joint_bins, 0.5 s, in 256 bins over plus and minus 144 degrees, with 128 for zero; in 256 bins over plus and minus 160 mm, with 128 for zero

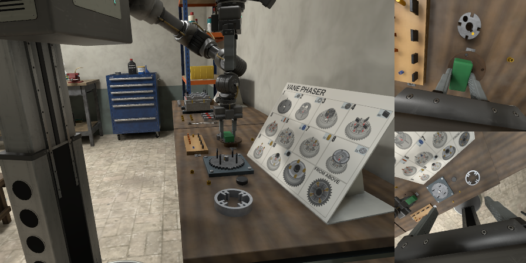R joints 124 -11 -133 103 -36 23 -158, 455 10 340, 0 0 -100, 0 -100 0, 110. L joints 52 49 -85 93 -67 -26 55, 423 367 51, 0 2 -100, 96 29 0, 39. Torso joints 888. Base. Camera 493 -628 352, -19 94 -27, 98 19 -3

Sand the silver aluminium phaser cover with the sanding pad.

128 128 128 128 128 128 128 255 129 127 128 126 128 129 127 66 128 128 128 128
